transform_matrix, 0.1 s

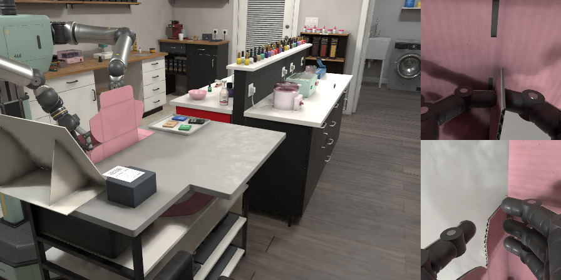R 611 -183 71, 52 17 -84, -85 2 -52, 27, tips 0 -25 144, 23 20 146, 0 20 146, -23 20 146. L 587 108 19, 25 -4 -97, 5 100 -3, 0, tips 0 15 128, 23 -79 144, 0 -2 127, -23 -77 145. Base. Camera 1583 -1079 588, -41 84 -36, 90 44 1
right matrix: 0.065 -0.855 0.515 0.611 -0.986 0.025 0.166 -0.183 -0.155 -0.519 -0.841 0.071; gripper: 0.027; thumb: 0.000 -0.025 0.144; index: 0.023 0.020 0.146; middle: 0.000 0.020 0.146; ring: -0.023 0.020 0.146
left matrix: -0.967 0.049 0.251 0.587 0.040 0.998 -0.038 0.108 -0.253 -0.027 -0.967 0.019; gripper: 0.000; thumb: 0.000 0.015 0.128; index: 0.023 -0.079 0.144; middle: 0.000 -0.002 0.127; ring: -0.023 -0.077 0.145
base: 0.000 0.000 0.000

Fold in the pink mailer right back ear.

right matrix: 0.082 -0.849 0.522 0.624 -0.985 0.011 0.172 -0.175 -0.152 -0.528 -0.835 0.045; gripper: 0.026; thumb: 0.000 -0.023 0.145; index: 0.023 0.022 0.147; middle: 0.000 0.021 0.146; ring: -0.023 0.022 0.146
left matrix: -0.967 0.049 0.249 0.586 0.047 0.999 -0.014 0.110 -0.249 -0.002 -0.968 0.010; thumb: 0.000 0.004 0.121; index: 0.023 -0.077 0.145; middle: 0.000 0.014 0.117; ring: -0.023 -0.077 0.146
